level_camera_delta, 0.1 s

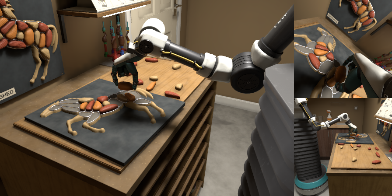R -85 380 813, 0 100 -1, -88 0 47, 40, tips 15 9 124, 15 83 125, 6 45 63, -10 43 56, -22 41 51. Base. Camera 471, -1 47 88, 100 1 0

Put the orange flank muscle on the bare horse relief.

R479504478501530499485t501512499i501487499r500500500l500500500 B500500500
